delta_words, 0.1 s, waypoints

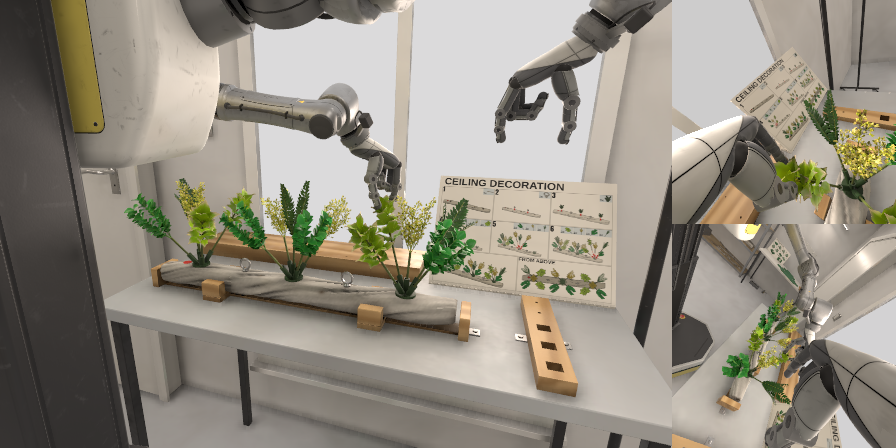R 320 39 661, 8 98 17, -88 -1 47, 50, tips 11 5 134, 17 97 135, 7 47 80, -11 43 71. L 109 195 857, 4 98 -19, -82 -8 -56, 11, tips 15 -30 134, 17 -65 135, 7 -49 68, -11 -46 61. Base. Camera 397, 0 27 96, 100 0 0

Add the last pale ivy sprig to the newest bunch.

R left 1 up 1 open 1t500500500i500500500m500500500r500500499 L down 1 tipaway 0 close 11t500493498i501508498m500500500r500500500 B500500501
